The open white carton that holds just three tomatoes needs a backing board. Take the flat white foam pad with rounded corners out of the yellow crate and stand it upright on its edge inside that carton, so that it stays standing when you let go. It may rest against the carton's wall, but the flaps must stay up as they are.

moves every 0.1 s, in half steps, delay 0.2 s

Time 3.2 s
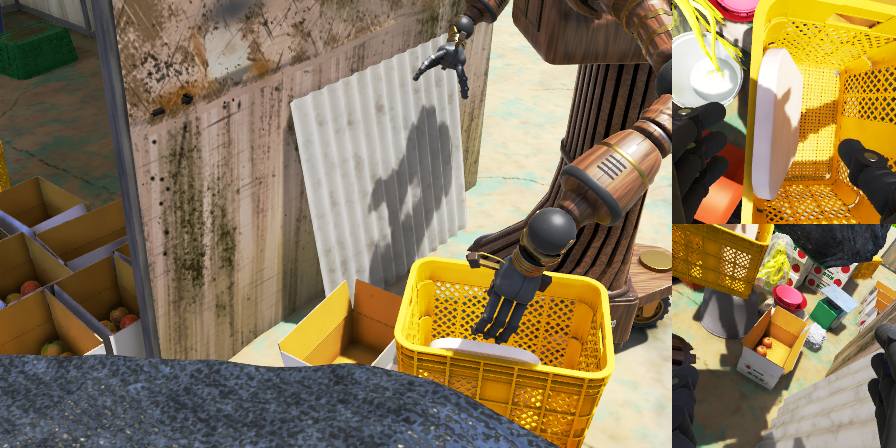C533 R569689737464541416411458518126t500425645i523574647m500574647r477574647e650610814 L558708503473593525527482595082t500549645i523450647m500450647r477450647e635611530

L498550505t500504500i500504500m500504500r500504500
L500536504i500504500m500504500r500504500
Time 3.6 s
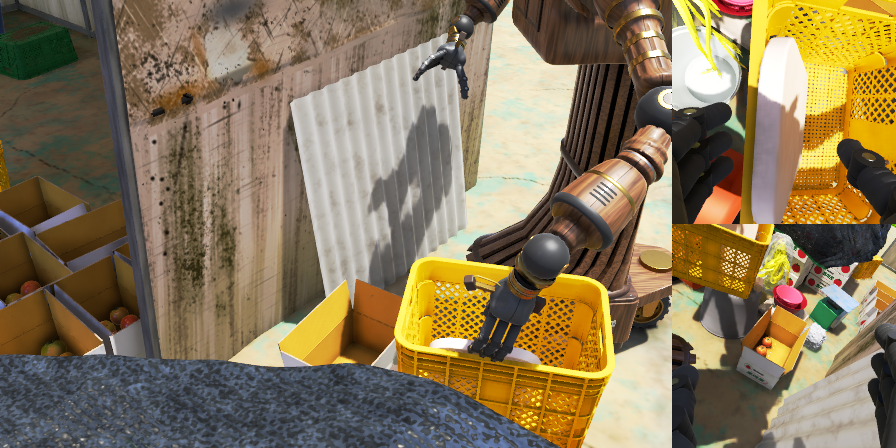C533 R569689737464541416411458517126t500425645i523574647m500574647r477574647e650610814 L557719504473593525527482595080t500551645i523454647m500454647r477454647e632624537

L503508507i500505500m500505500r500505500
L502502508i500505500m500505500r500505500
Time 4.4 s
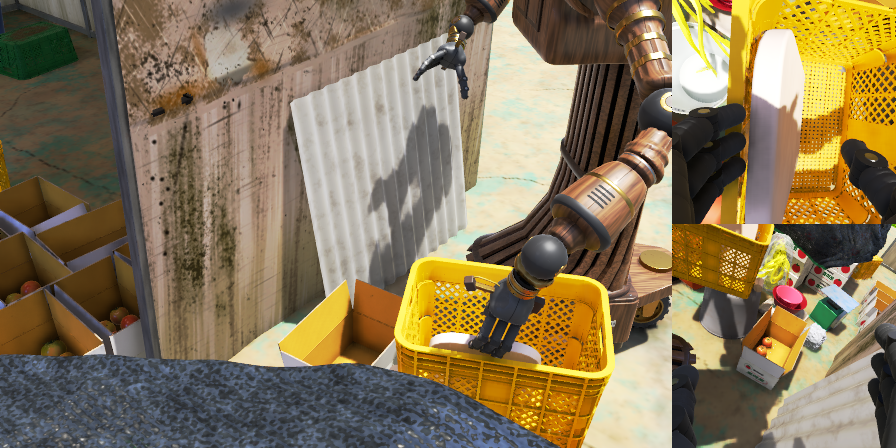C533 R569689737464541416411458518126t500425645i523574647m500574647r477574647e650610814 L559721509473593525527483595071t500553645i523465647m500465647r477465647e636624536

L509516529i500506500m500506500r500506500
L508524527i500506500m500506500r500506500
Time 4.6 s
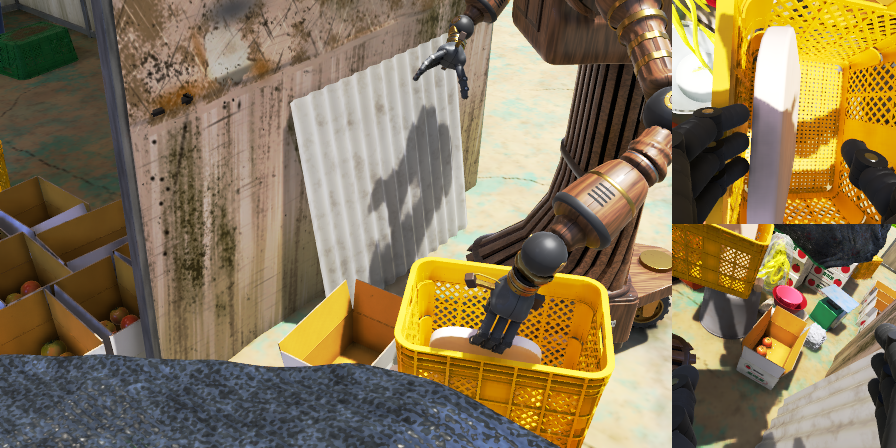C533 R569689737464541416411458518126t500425645i523574647m500574647r477574647e650610814 L560722512473593525527483595068t500553645i523467647m500467647r477467647e637623536

L506526522i500506500m500506500r500506500
L504524518i500506500m500506500r500506500
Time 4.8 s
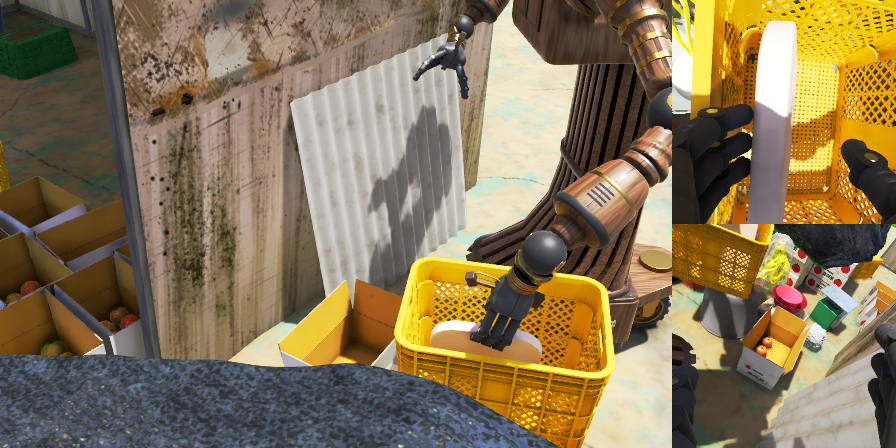C533 R569689737464541416411458518126t500425645i523574647m500574647r477574647e650610814 L561725515473593525527483595065t500553645i523471647m500471647r477471647e639624537

L503520510i500506500m500506500r500506500
L502512504i500506500m500506500r500506500
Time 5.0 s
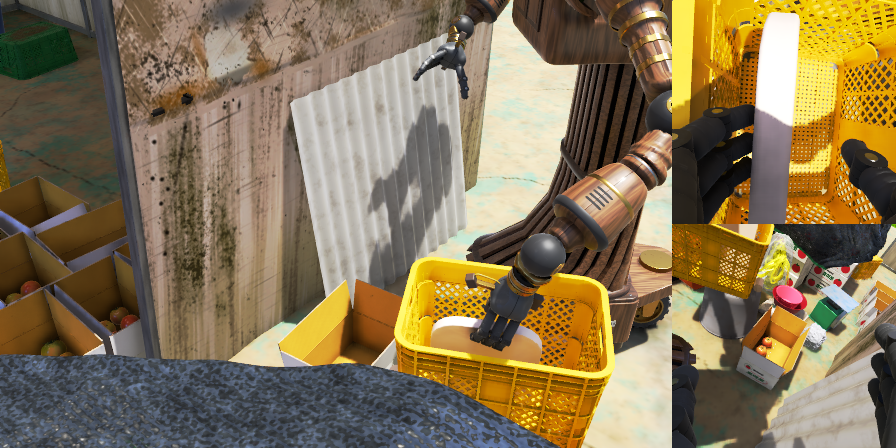C533 R569689737464541416411458518126t500425645i523574647m500574647r477574647e650610814 L561728517473593525527482595061t500553645i523474647m500474647r477474647e639627539

Li500506500m500506500r500506500
Li500506500m500506500r500506500
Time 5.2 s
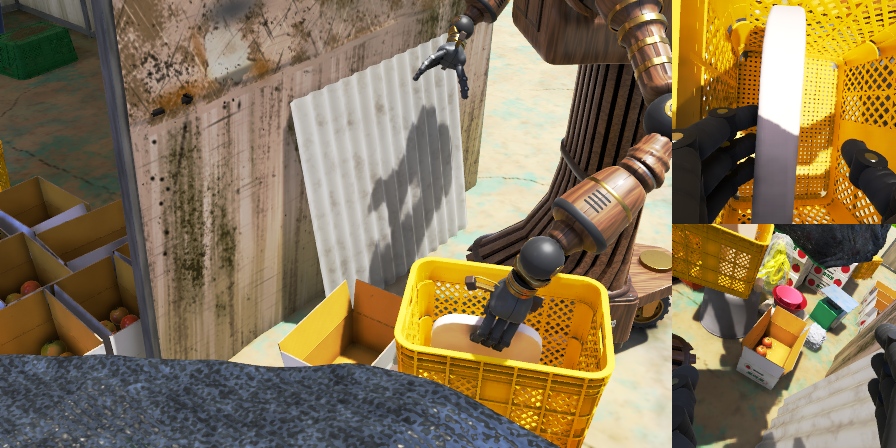C533 R569689737464541416411458518126t500425645i523574647m500574647r477574647e650610814 L561729518473593525527482595058t500553645i523477647m500477647r477477647e639628540

Li500506500m500506500r500506500
Li500506500m500506500r500506500
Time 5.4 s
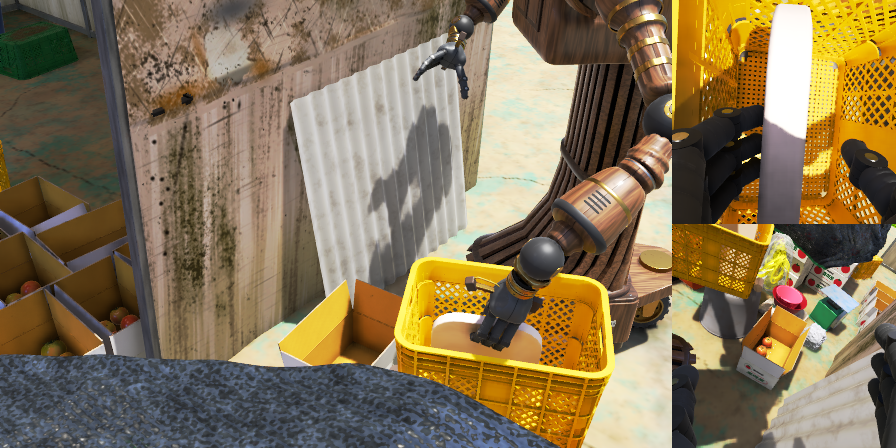C533 R569689737464541416411458517126t500425645i523574647m500574647r477574647e650610814 L561729518473593525527482595055t500553645i523481647m500481647r477481647e639628540

Li500506500m500506500r500506500
Li500506500m500506500r500506500
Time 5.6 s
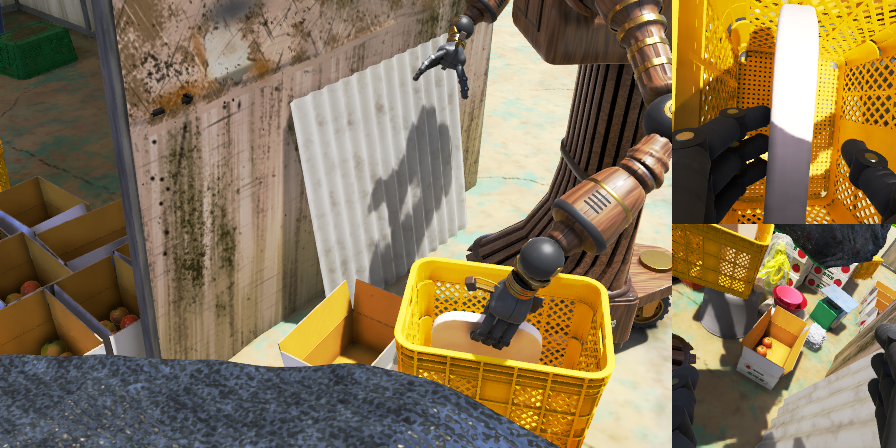C533 R569689737464541416411458517126t500425645i523574647m500574647r477574647e650610814 L561729518473593525527482595051t500553645i523484647m500484647r477484647e639628540

Li500506500m500506500r500506500
Li500506500m500506500r500506500
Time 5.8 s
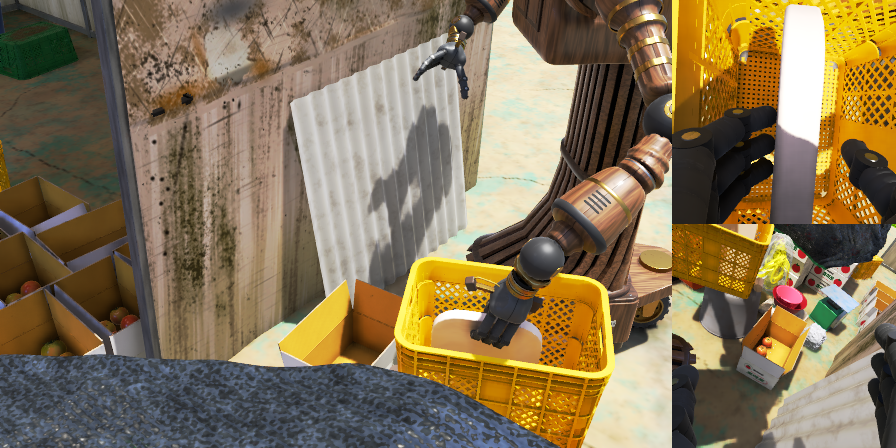C533 R569689737464541416411458518126t500425645i523574647m500574647r477574647e650610814 L561729518473593525527482595048t500553645i523487647m500487647r477487647e639628540

Li500506499m500506499r500506499
Lt500494500i500502499m500502499r500502499
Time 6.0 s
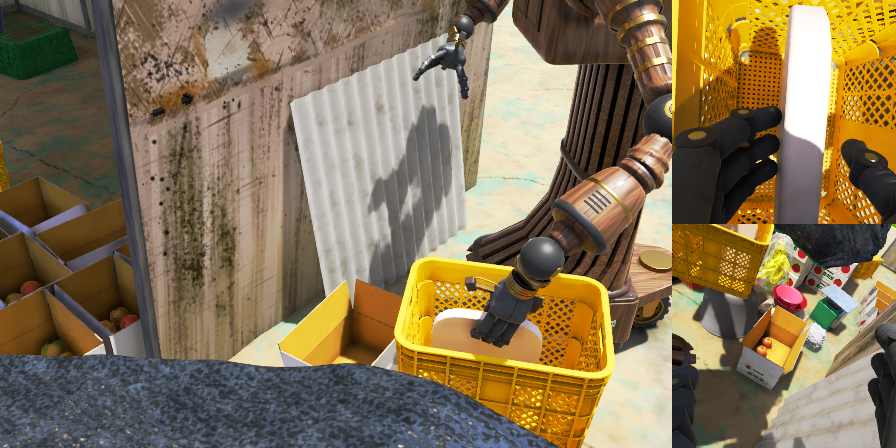C533 R569689737464541416411458518126t500425645i523574647m500574647r477574647e650610814 L561729518473593525527482595045t500553645i523491647m500491647r477491647e639628540

Lt500489500i500503499m500503499r500503499
Lt500492500
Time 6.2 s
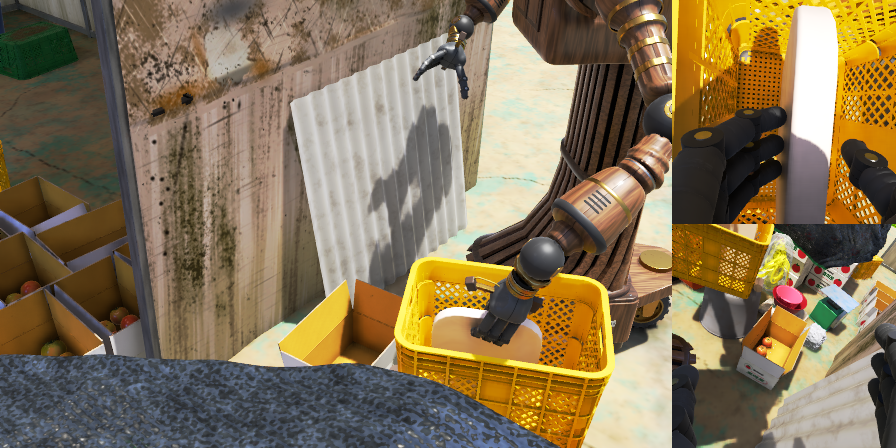C533 R569689737464541416411458518126t500425645i523574647m500574647r477574647e650610814 L561729518473593525527482595041t500553645i523494647m500494647r477494647e639628540

Lt500494499i500502500m500502500r500502500
Lt500496499
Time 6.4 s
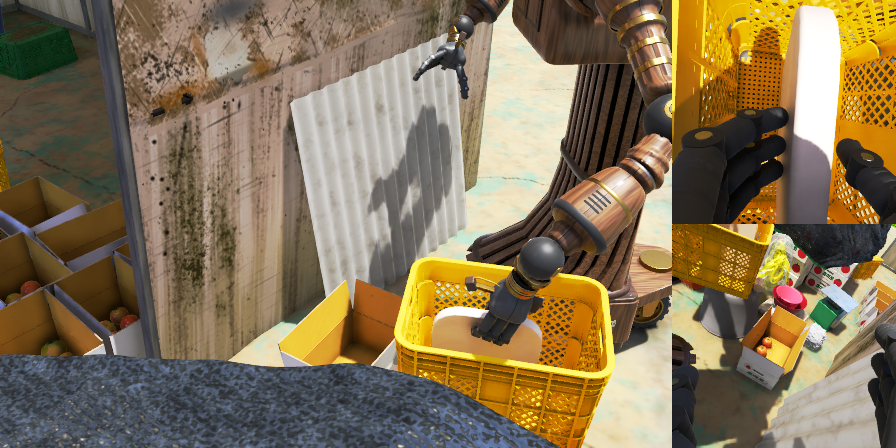C533 R569689737464541416411458518126t500425645i523574647m500574647r477574647e650610814 L561729518473593525527482595034t500546645i523494646m500494646r477494646e639628540

Lt500495500
Lt500495500
Lt500495500
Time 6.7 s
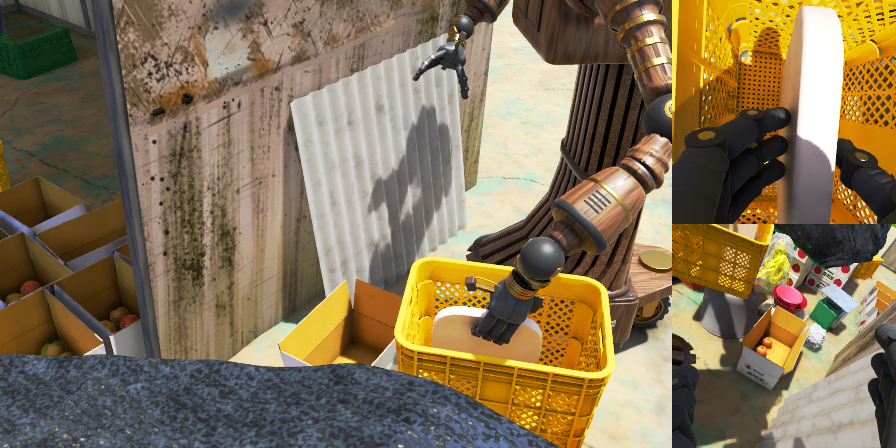C533 R569689737464541416411458518126t500425645i523574647m500574647r477574647e650610814 L561729518473593525527482595030t500543645i523495646m500495646r477495646e639628540

Lt500495500
Lt500495500
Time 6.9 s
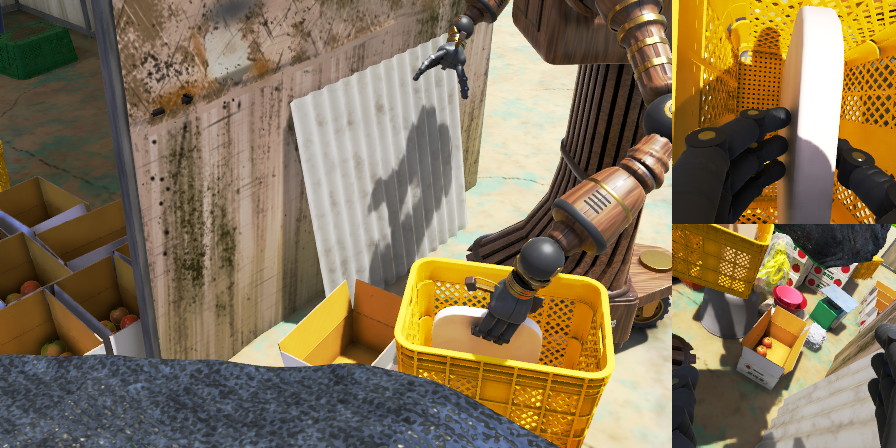C533 R569689737464541416411458518126t500425645i523574647m500574647r477574647e650610814 L561729518473593525527482595026t500539645i523495646m500496646r477495646e639628540

Lt500495500
Lt500495500
Lt500495500
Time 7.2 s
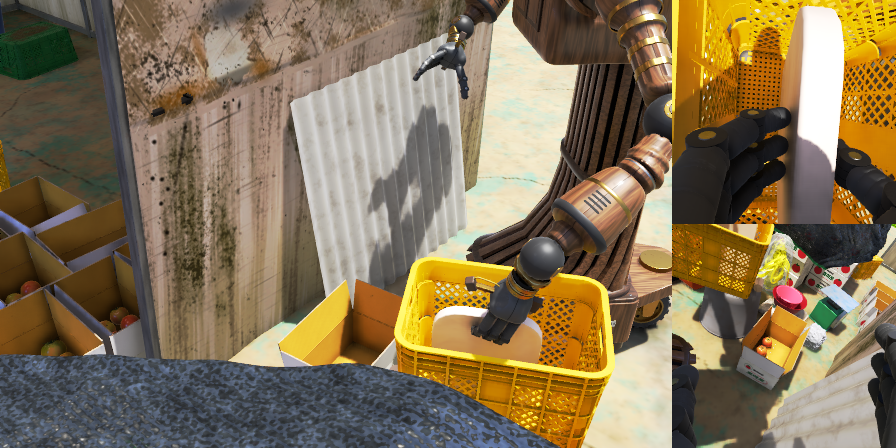C533 R569689737464541416411458518126t500425645i523574647m500574647r477574647e650610814 L561729518473593525527482595023t500536645i523495646m500495646r477495646e639628540

L498496501t500497500i500501500m500501500r500501500
L494486501500500496500t500494499i500503499m500504499r500504499
L488470499498498492500t500490498i500506497m500506497r500506497
